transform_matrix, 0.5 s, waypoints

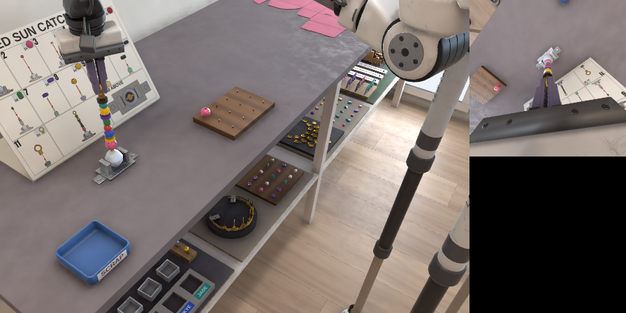R 824 -3 220, 0 0 -100, 79 61 0, 4. Camera 448 711 696, 10 -75 -65, -99 -16 3
matrix: -0.610 0.792 -0.004 0.824 0.792 0.610 -0.003 -0.003 0.000 -0.005 -1.000 0.220; gripper: 0.004

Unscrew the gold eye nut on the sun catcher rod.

matrix: -0.985 -0.170 -0.004 0.825 -0.170 0.986 0.001 -0.004 0.003 0.001 -1.000 0.220; gripper: 0.034
